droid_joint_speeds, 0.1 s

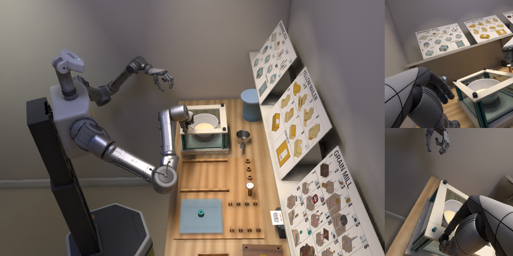R joints 46 50 -37 128 64 -75 18, 575 -114 196, 3 4 -100, 58 81 5, 5, tips 16 35 135, 17 63 136, 7 49 68, -11 46 60. L joints 16 43 7 127 72 -69 13, 588 265 236, 19 -52 -83, -81 40 -44, 40, tips 14 -23 134, 26 -79 135, 7 -79 135, -11 -43 71. Torso joints 772. Base. Camera 139 -1575 1432, 24 74 -63, 93 -35 -6

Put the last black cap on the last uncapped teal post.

[0.07, -0.18, -0.12, 0.04, -0.24, -0.10, 0.32, 1.00, 0.000, 0.000, 0.000, 0.000, 0.000, 0.000, 0.000, 0.000, 0.000, 0.000, 0.000, 0.000, 0.00, 0.00, 0.00, 0.00, 0.00, 0.00, 0.00, 0.61, 0.000, 0.000, 0.000, 0.000, 0.000, 0.000, 0.000, 0.000, 0.000, 0.000, 0.000, 0.000, 0.000, 0.000, 0.000, 0.00]
